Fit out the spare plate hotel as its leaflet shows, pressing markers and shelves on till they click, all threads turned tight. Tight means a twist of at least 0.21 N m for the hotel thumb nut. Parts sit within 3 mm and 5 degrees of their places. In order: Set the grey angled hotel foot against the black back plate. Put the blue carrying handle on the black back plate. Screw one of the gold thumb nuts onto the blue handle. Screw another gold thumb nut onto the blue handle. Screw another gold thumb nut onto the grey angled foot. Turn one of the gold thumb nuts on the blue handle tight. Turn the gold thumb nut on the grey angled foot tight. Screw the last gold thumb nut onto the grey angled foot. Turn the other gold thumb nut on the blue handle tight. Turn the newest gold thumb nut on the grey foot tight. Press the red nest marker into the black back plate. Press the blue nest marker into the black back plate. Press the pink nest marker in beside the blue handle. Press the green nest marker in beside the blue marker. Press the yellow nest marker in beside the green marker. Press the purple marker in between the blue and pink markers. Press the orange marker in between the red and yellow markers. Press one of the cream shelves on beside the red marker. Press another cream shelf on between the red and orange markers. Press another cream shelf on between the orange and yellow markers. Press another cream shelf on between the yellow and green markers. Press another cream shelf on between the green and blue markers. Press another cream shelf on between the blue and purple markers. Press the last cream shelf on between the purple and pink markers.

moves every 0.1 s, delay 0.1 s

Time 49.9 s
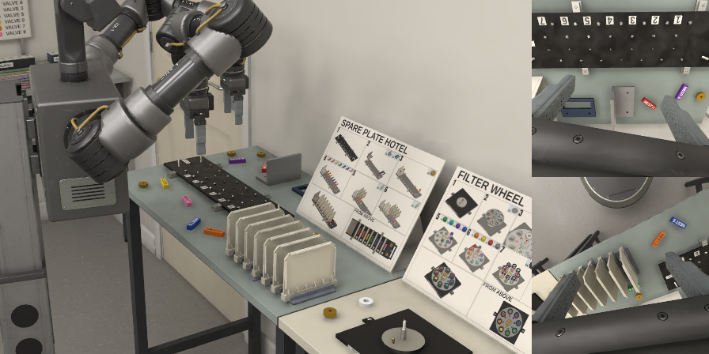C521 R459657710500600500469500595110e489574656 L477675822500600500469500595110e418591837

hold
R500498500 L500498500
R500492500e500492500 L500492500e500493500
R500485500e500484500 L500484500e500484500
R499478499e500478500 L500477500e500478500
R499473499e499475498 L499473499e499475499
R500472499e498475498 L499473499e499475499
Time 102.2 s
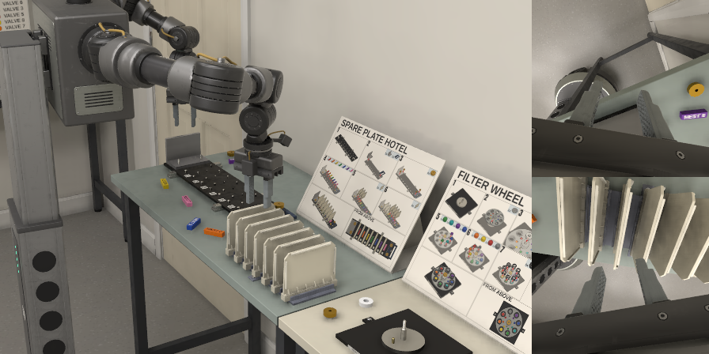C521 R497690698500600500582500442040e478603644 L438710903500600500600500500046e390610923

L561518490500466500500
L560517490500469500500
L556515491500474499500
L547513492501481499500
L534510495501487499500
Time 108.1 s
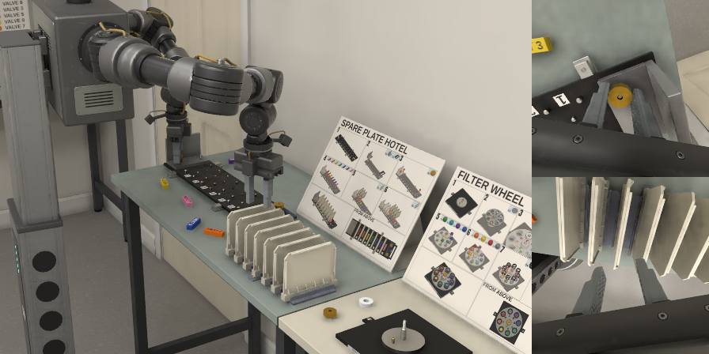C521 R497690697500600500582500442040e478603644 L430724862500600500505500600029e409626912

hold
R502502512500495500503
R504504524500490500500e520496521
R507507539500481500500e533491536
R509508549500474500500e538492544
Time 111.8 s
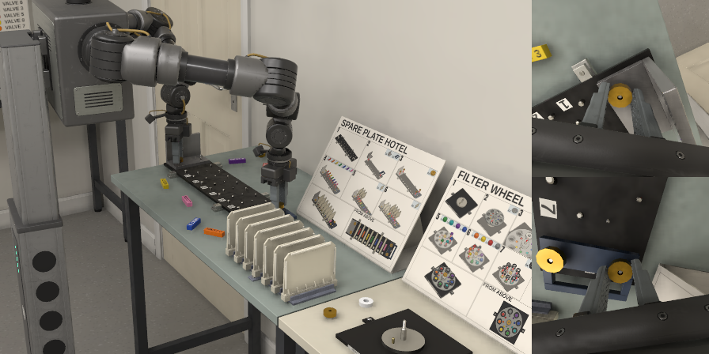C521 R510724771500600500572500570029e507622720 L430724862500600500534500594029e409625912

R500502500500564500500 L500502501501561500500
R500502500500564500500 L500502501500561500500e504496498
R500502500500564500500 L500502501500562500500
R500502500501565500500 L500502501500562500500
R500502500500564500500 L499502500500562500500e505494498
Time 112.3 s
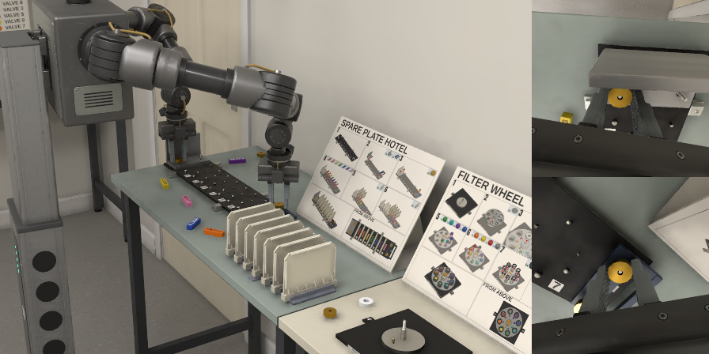C521 R510724771500600500595500468029e505629717 L431724862500600500599500517029e411623911

R500502500500564500500e498506498 L499501500500562500500
R500502500500565500500e499502499 L499501500500563500500
R501502500500564500500e500500500 L499501500500562500500
R501502500500565500500e500501500 L499501500500562500500
R501502499500564500500e500501499 L498501500500562500500
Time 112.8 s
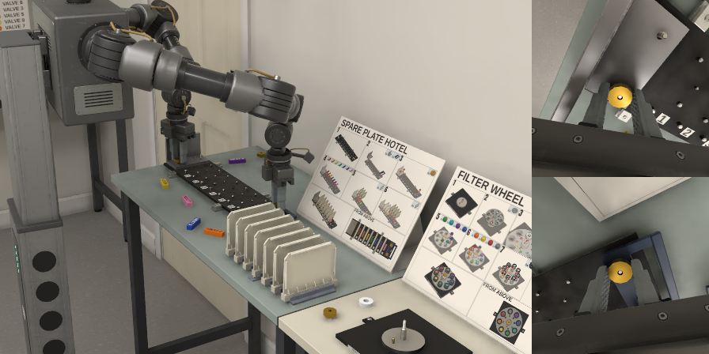C521 R510724772500600500515500401029e505630717 L431724862500600500563500422029e414619910

R501502499500565500500e500501498 L498501500500562500500e501499498
R501502499500565500500e500501498 L498501500500562500500e496505500
R501502499500564500500e500500500 L498501500500562500500
R501502499500564500500e500500500 L498501501500562501500
R501502499500564500500e500500499 L497501501501562501500
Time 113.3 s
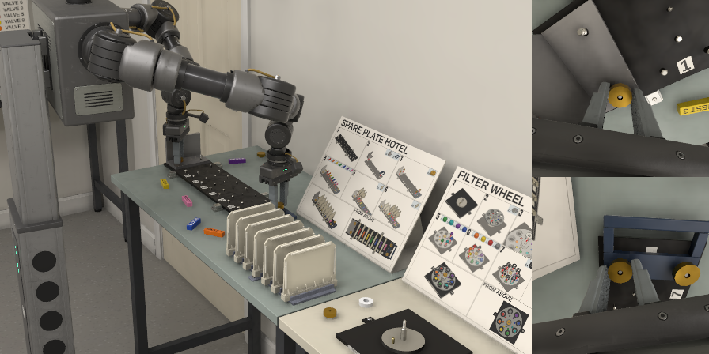C521 R510724772500600500418500442029e505630717 L431724862500600500463500407029e414619910

R500502499500564500500e499502498 L497501501501562501500e500503500
R500501499500564500500e499502498 L497501501500561501500e495507502
R500501499500564500500e500500499 L498501502500561501500
R500501499500565500500e500501499 L498501502501562500500
R500501499500564500500e500501499 L498501502501562500500
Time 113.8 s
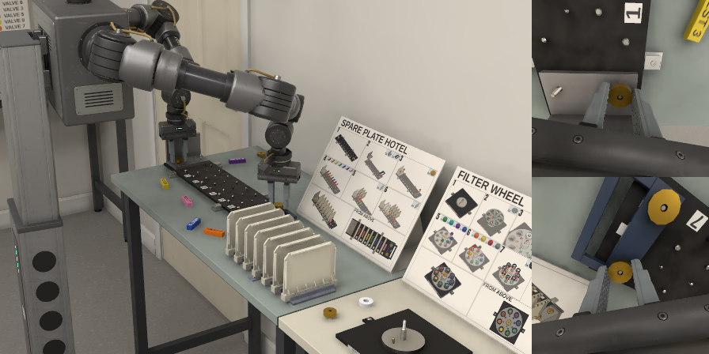C521 R510724772500600500412500547029e505630717 L431724861500600500401500487029e414620910

R500501499500561500500e500501499 L498501502501559501500
R500501499500550500500 L498501502500548501500
R499501499500535500510 L499501502500534500510
R499501499500518500509 L499501502501518500500
R499501499500507500500
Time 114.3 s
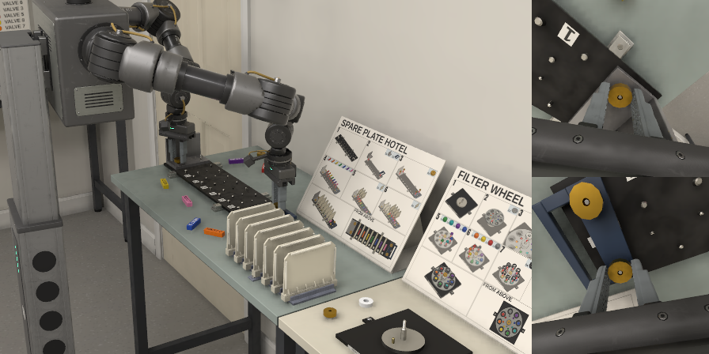C521 R510724772500600500465500593029e505631716 L430724861500600499416501554029e415618909

hold
R500500500500496500500 L500500500500496500500
R500500500500475500500e502492503 L500500500500475500500
R500500500500452500500 L500500500500452500500
R500499500500438500500 L500500500500438500500
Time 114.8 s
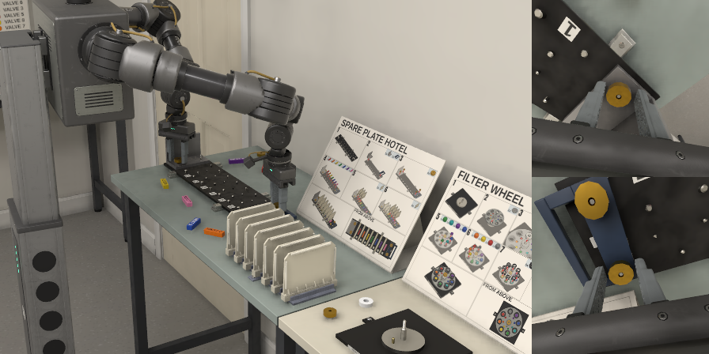C521 R510724771500600500439500579038e505630717 L430724862500600500404500526039e415619909

R500500500500436500500 L499500500500436500500
R500499500500435500500e503485506 L500500500500435500500e496505502
R500500500500435500500 L500500500500435500500
R500500500500435500500 L501500500500436499500
R500500500500436500500e503486507 L500500500501436499500e497505501
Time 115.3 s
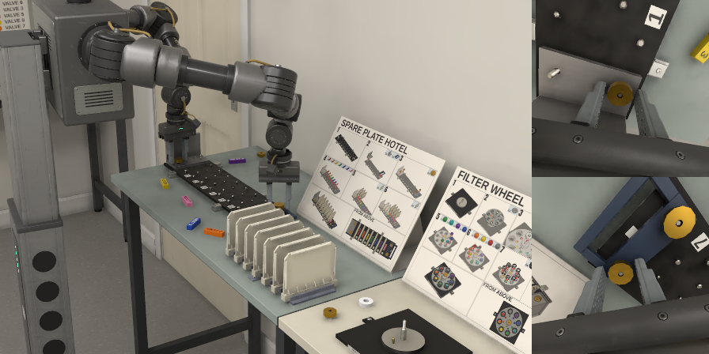C521 R510724771500600500402500479038e506623719 L430724862500600500434500425039e412622911

R500499500500436500500 L499500500500436500500
R500500500500435500500 L499500499500435500500
R500500500500435500500e501485508 L500500500500435500500
R500500500500435500500 L500500500501435500500
R500500500500436500500e501492505 L500500500500435500500e498503500
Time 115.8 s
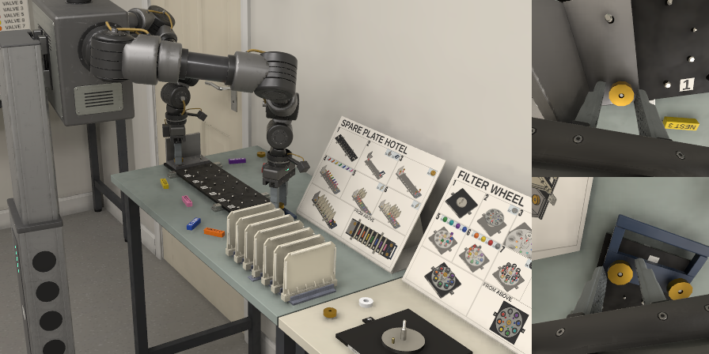C521 R510724771500600500476500403038e507616724 L430724862500600500539500408039e410625911

R499500500500435500500e500501498 L499501500500435500500
R500500500501436500500 L500500500500436500500
R500500499500435500500e500500499 L500500499500435500500
R500500500500435500500e500500500 L500500500500435500500
R500500500500436500500e500500499 L500500501501436500500
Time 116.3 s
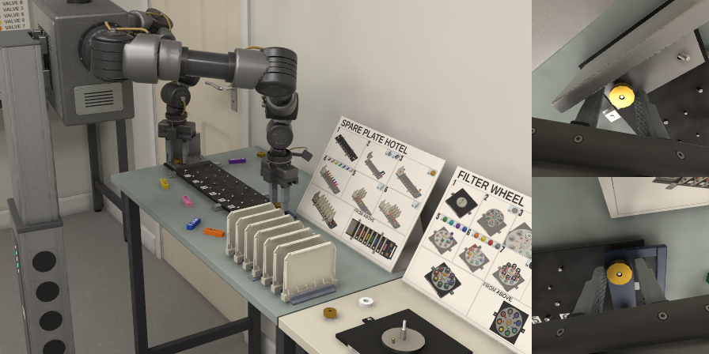C521 R510724771500600500577500436038e507616724 L430724862500600500600500495039e408627912

R500500500500435500500e500499500 L500500500501435500500
R500500500500436500500e500500500 L500500499500436500500
R500500500500435500500e500501499 L500500500500435500500
R500500500500435500500e500501499 L500500500500435500500
R499500500500435500500 L500500500500435500500
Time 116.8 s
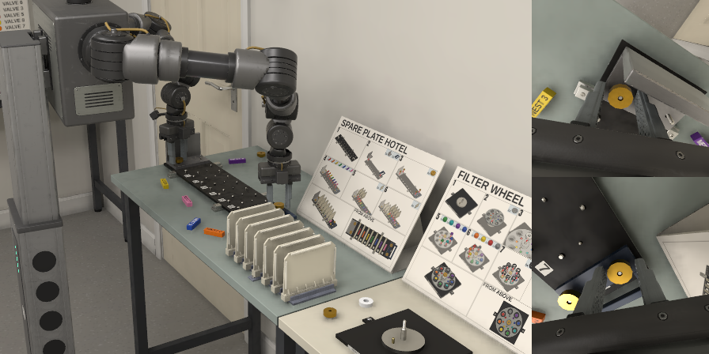C521 R510724771500600500591500542038e507616724 L430724862500600500548500588039e407630912

R500500500500438500500 L500500500500438500500
R500500500500448500500 L500500500500448500500e498503500
R500500500500460500481 L500500500500460500481
R500500500500477500500 L500500500500477500500
L500501500
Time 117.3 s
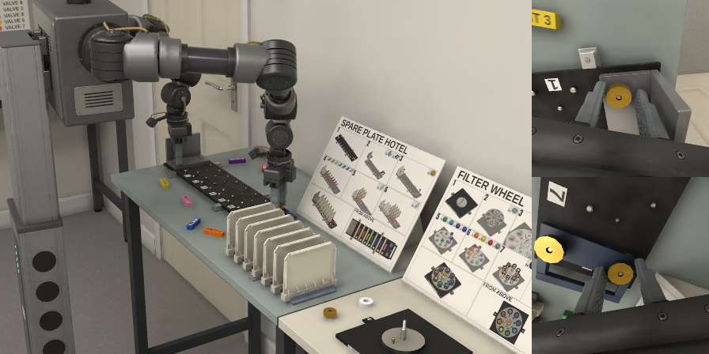C521 R510724771500600500533500594033e507612727 L430724862500600500470500595034e405632912

hold
hold
hold
hold
R500501500500525500500 L500501501501525500500
R500501500500550500500 L500501501501550500500
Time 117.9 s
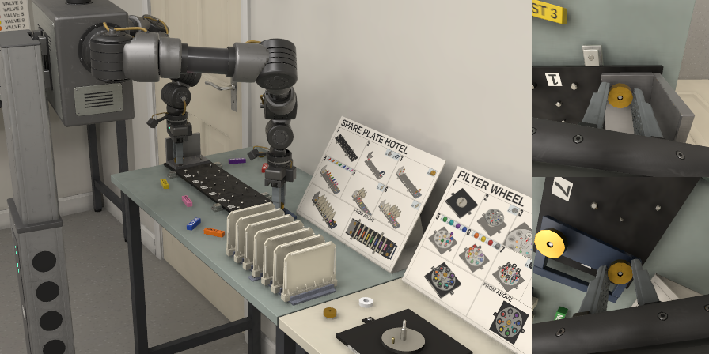C521 R510724771500600500534500594029e507612727 L430724862500600500470500595029e405632912

R500501500500564500500 L500501501500565500500e504494499
R500501500501564500500 L500501501500566500500
R500501500501564500500 L500501501500565500500
R500501500500565500500 L500501501500564500500e504495500
R500501500500565500500 L499501500500565500500
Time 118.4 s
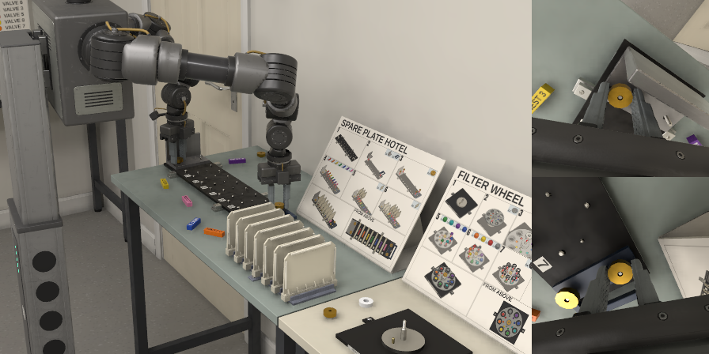C521 R510724771500600500600500504029e507620721 L430724862500600500578500563029e407629912

R500501500500564500500 L499501500500565500500
R500501500500565500500 L499501500500565500500e503496499
R500500500500565500500 L499501500500565500500
R500500500500565500500 L499501500500565500500
R501500500500565500500 L498501500500565500500e504494499
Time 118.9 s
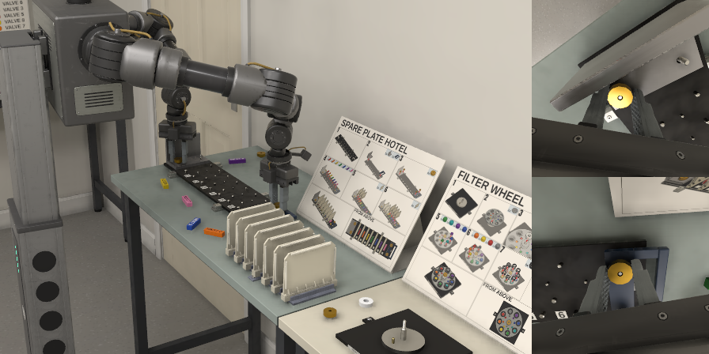C521 R510725771500600500557500418029e506626718 L431725862500600500594500467029e409627911

R501500500500564500500 L498501500500564500500
R501500499500564500500e497510495 L498501500500564501500
R501500499500564500500e499503498 L498501500500565501500
R501500499500565500500e500500499 L498501501500566501500
R501500499500565500500e501498500 L498500501500565501500
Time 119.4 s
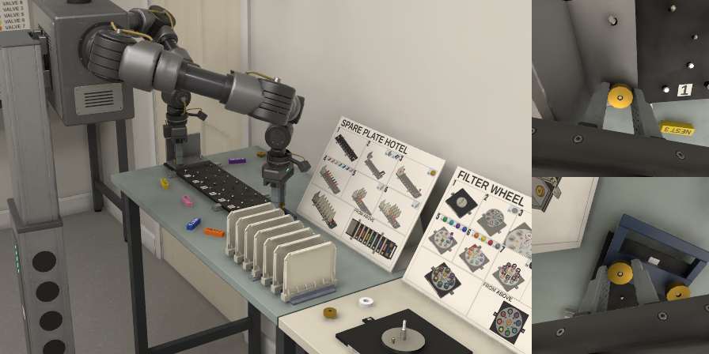C521 R510725772500600500451500413029e505632716 L431725862500600500512500401029e411624911

R501500499500564500500e500500499 L498500501500565501500
R500500499500563500500e500500499 L498500501500564501500
R500500499500564500500e500501499 L498500502500565501500
R500500499500564500500e500500499 L498500502500565501500
R500500499500565500500e501497500 L498500502501566501500
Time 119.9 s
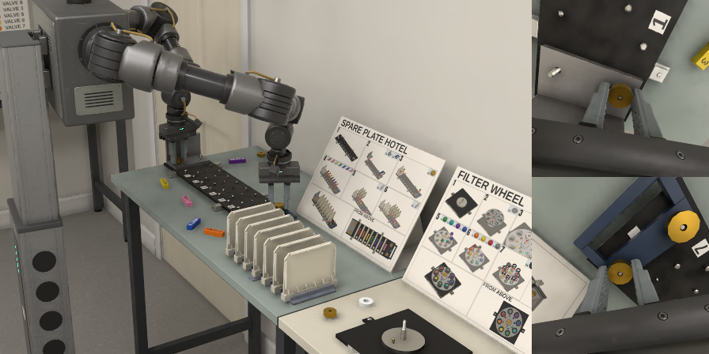C521 R510725772500600501401500516029e505632716 L431725862500600500410500457029e413621910

R500500499500565500500e500499499 L498500502501565501500
R500500499500562500500 L498500502500562501500
R500500499500550500500 L499500502500552500500
R500500499500534500510 L499500502501538500510
R499500499500517500509 L499500502501521500509
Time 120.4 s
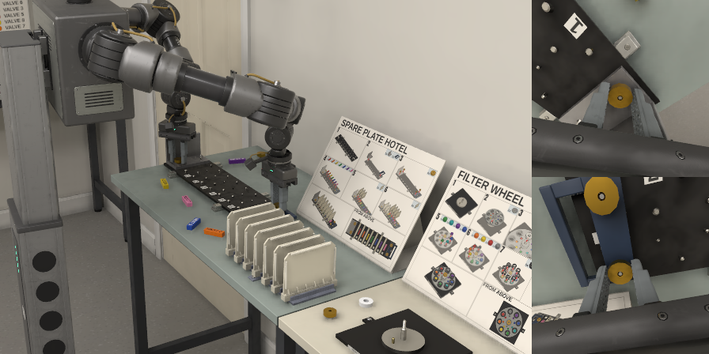C521 R510725772500600501453500588029e504634716 L431725862500600500412500548029e415619909

hold
R499500500500501500500 L500500501500502500500
R500500500500496500500e502495502 L500500500500496500500
R500500500500475500500 L500500500500475500500e501500499
R500499501500452500500 L500500499500453500500
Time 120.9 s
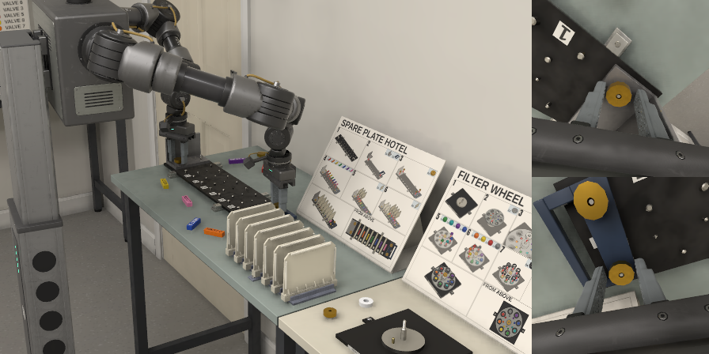C521 R510725771500600500454500589038e504634715 L430725862500600500414500550038e415619909

R500499500500439500500 L500499499500439500500
R500500500500437500500 L499500500500436500500
R500499500500437500500e503486506 L499500501500437500500e496505502
R500499500500436500500 L500500500500436500500
R500499501500436500500 L501499500500436500500
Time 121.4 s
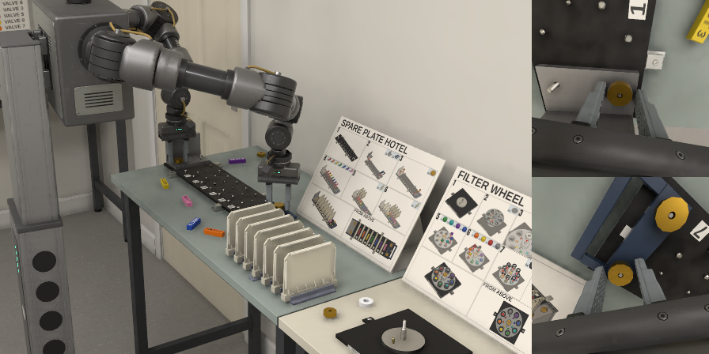C521 R510724771500600500400500505038e506628717 L430725862500600500413500451038e413621910

R500500500500436500500e503486507 L500500500500436500500
R500500500500437500500 L500500500501437500500
R500499500500436499500 L499500500501436500500e498505500
R499500500500436500500 L500500499500436499500
R500500500500436500500 L500500500500436499500
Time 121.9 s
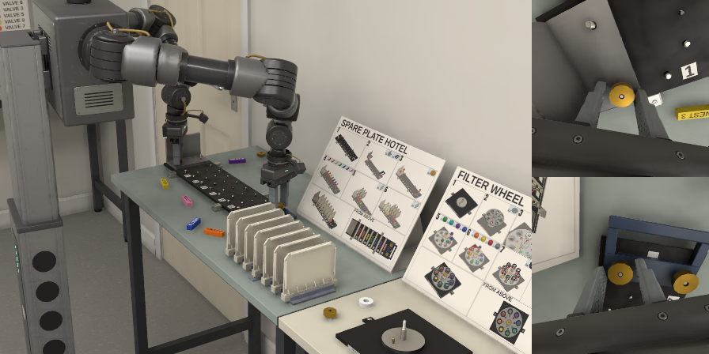C521 R510724771500600500460500408038e507620722 L430725862500600500516500401038e411624911

R500500500500436500500e501484510 L499500500500436500500e497504501
R500499500500437500500e501490506 L500499500500437500500
R500499500500437500500e500497500 L500500500500437500500
R500500499500437500500e500501498 L500500500500437500500
R500500499500437500500e500500499 L500500499500437500500
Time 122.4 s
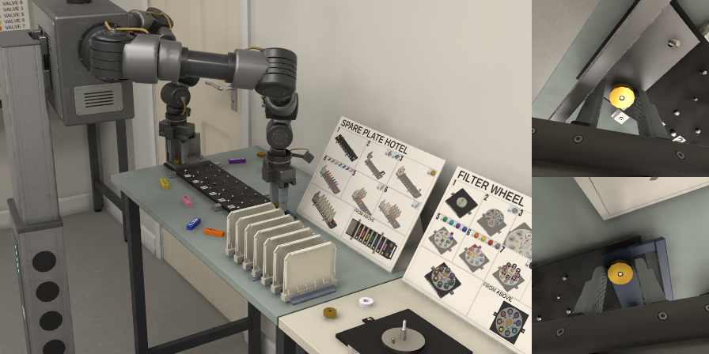C521 R510724771500600500564500423038e507616724 L430725862500600500595500469038e409626912

R500500500500436500500 L500500499500436500500
R500499501500437500500e500500499 L500499500500437500500
R500499501500437500500 L500500501500437500500
R500500499500437500500e500501498 L499500500500436500500e499503499
R500500500500436500500e500501499 L500500499500436500500
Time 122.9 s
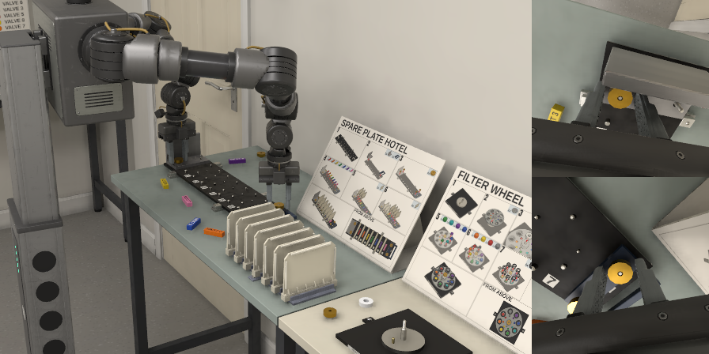C521 R510724772500600500597500523038e507615725 L430725862500600500570500571038e407629912

R500500499500436500500 L500499499500436500500
R500500500500439500500 L500500500500439500500
R500499500500451500500 L500500501500451500500
R499500500500466500481 L500501500500466500481
R500500500500482500500 L500500500500482500500
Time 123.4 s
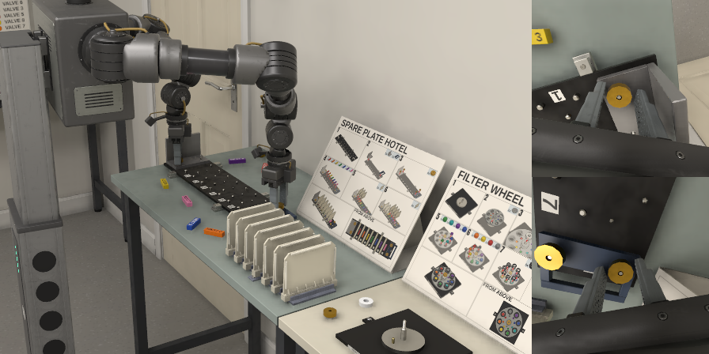C521 R510724771500600500542500591038e507612726 L430725862500600500486500599037e406631912

R500501500 L500500499
hold
hold
hold
hold
R500501499500525500500 L500500501500525500500
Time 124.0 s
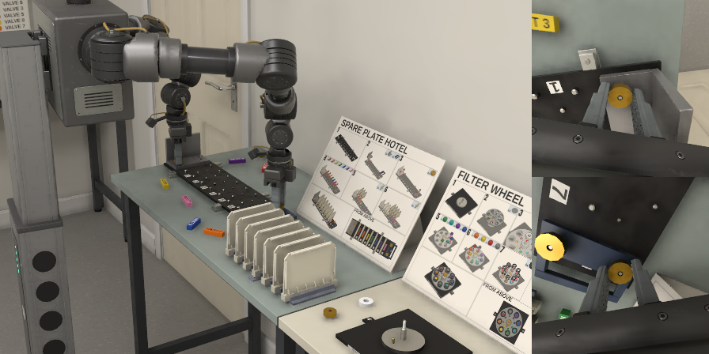C521 R510724771500600500536500593029e507612727 L430725862500600500480500598029e406632912

R500501499500549500500 L500500501500550500500e504493499
R500501499500563501500 L500500501500563500500
R500501499500565500500 L500500501500564500500
R500501500500565500500 L500500501500564500500
R500501500500564500500 L499500501500564500500e504494499
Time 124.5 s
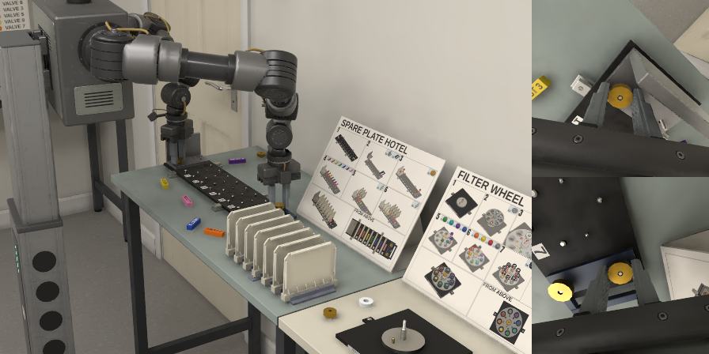C521 R510724771500600500594500533029e507617723 L430725862500600500562500579029e407630912

R500501500500564500500 L499500500500564500500
R500501499500564500500 L499500500500564500500
R500501499500565500500 L499500500500564500500
R500501499500565500500 L499500500500564500500e505494498
R500501499501565500500 L499500500500564500500
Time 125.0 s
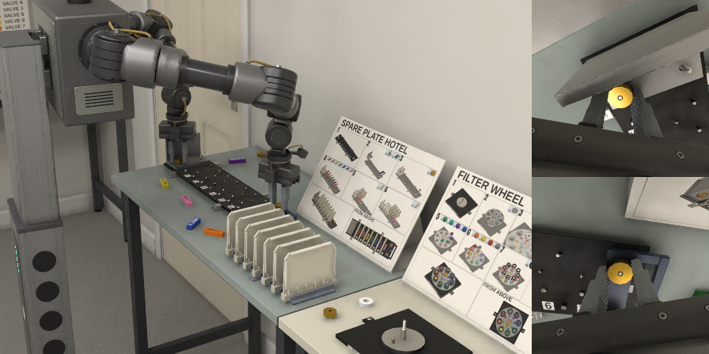C521 R510724772500600500564500423029e506626718 L431725862500600500595500469029e409627911

R500501499501565500500 L498500500500565500500
R500501499500565500500 L498500500500564500500
R500501499500564500500e498507497 L498500500500564500500e505493499
R500501499500564500500e500501500 L498500501500564500500
R500501499500565500500e500500499 L498500501500565500500
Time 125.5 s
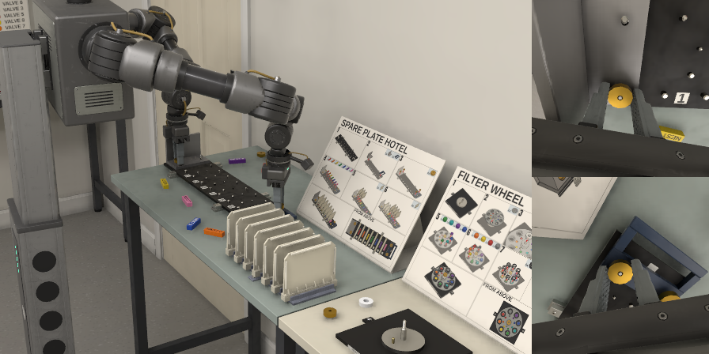C521 R510724772500600500460500408029e505631717 L431725862500600500514500401029e411624911

R500501499500565500500e499503498 L498500501500564500500
R500501499500564500500e500500498 L498500501500564500500
R500501499500565500500e500500498 L498500501500564500500
R500501499500564500500e500499499 L498500502500563501500
R500501499500564500500e500500499 L498500502501564501500
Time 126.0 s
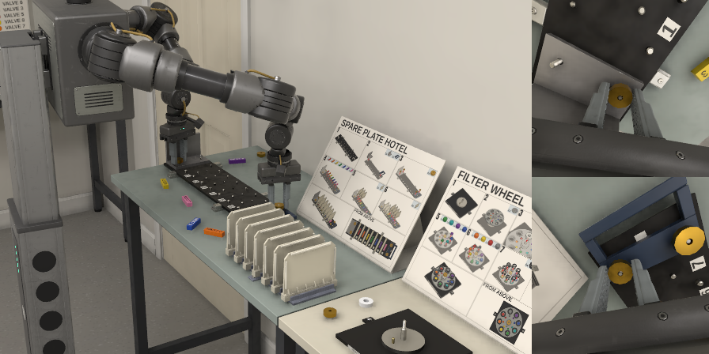C521 R510724772500600500400500495029e505631717 L431725862500600500418500442029e413621910

R500501499500564500500e500500499 L498500502501564501500
R500500499500565500500e500501498 L498500502501564500500
R500500499500562500500 L498500502500561500500
R500500499500550500500 L499499502501549500500
R500500499500535500510 L499499502501534500510
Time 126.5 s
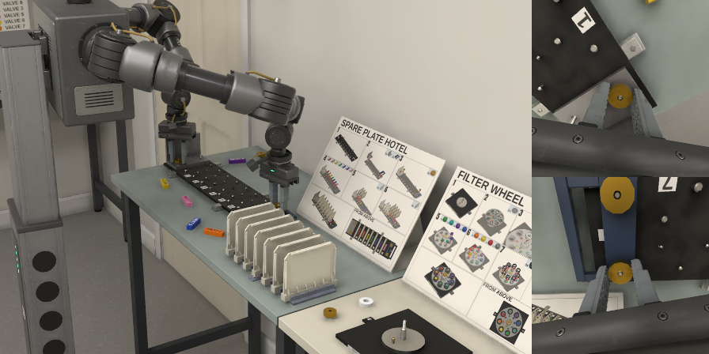C521 R510724772500600500444500583029e504633716 L431725861500600500409500541029e415619909

R500500499500518500509 L499499502501518500500
hold
R500500500500501500500
R500500500500496500500 L500500500500496500500
R500500500500475500500 L500500500500475500500
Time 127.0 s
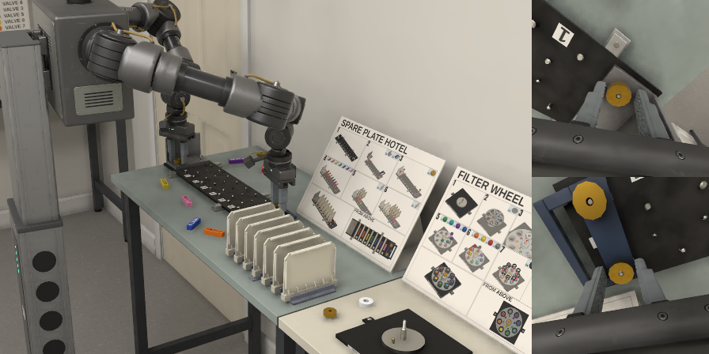C521 R510725771500600500457500590038e504634716 L430725862500600500416500554039e415618909

R500500500500452500500e503489503 L500500500500452500500
R500500501500439500500 L500500500500439500500
R499500501500436500500 L500500500500436500500e497504501
R500500500500435500500 L500500500500435500500
R500499500500436500500e504485505 L500500500500436500500
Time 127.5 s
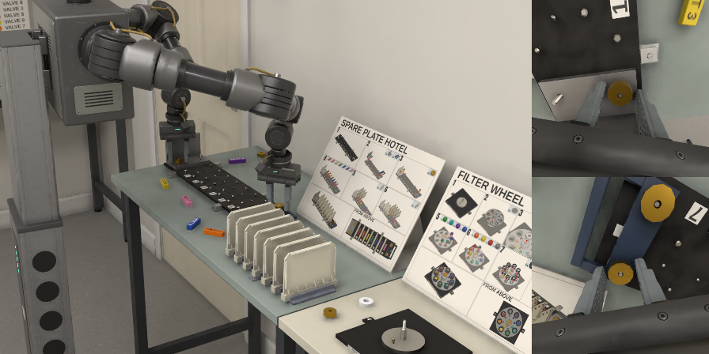C521 R510725772500600500403500526038e505629717 L430725862500600500404500471039e414620910

R500499500500436500500 L499500500500435500500
R499499500500435500500 L500500500501435499500
R500500500500436500500e502485506 L500500500501436499500e498505500
R500500500500436500500 L500500499500436500500
R500500500500436500500 L500499499500436500500
